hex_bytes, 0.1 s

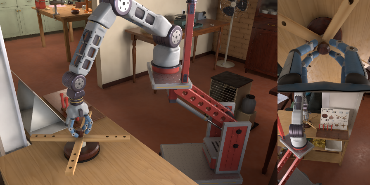R -265 693 983, 0 100 0, 85 0 53, 29, tips 19 -22 146, 18 22 147, -18 23 146, -18 -22 147. Base. Camera 1548, 0 45 89, 100 -1 0

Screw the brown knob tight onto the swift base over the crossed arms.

800800800800800800C64800800800800800800800800800800800800800800800
